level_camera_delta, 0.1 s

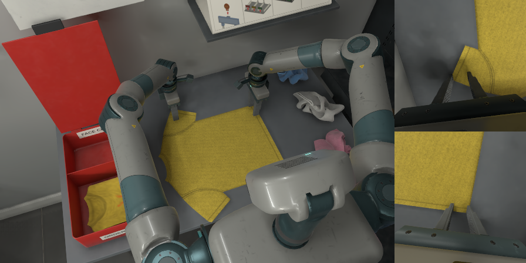R 174 1112 837, 1 100 0, -30 0 95, 40. L -161 1112 828, 0 100 0, 30 0 -95, 44. Base. Camera 1126, -5 83 55, 100 6 0

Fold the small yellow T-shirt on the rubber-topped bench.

R499504501500500500500 L500505500500500500499 B500500500
